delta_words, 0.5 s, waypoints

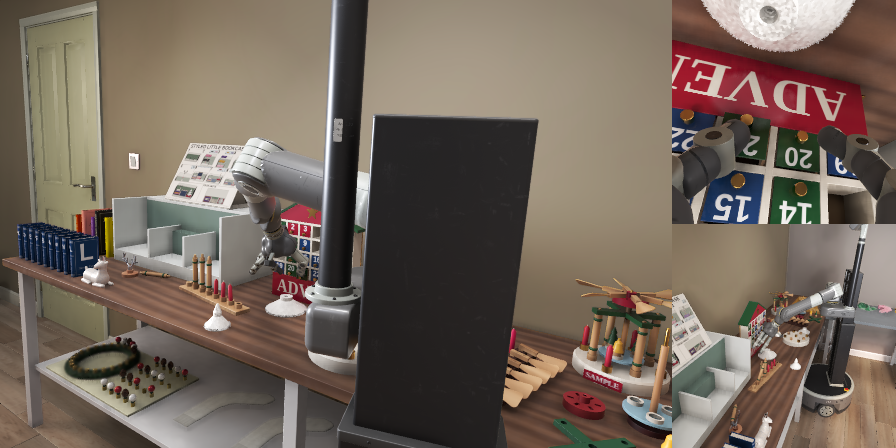R -135 398 1404, 24 81 53, -94 5 34, 54, tips 0 -40 176, 30 124 157, 0 38 178, -30 125 157. Base. Camera 517, 1 16 99, 100 -5 0

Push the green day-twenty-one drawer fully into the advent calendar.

R right 8 up 1 away 14 tipaway 0 close 1t500500500i500500500m500500500r500500500 B500500500
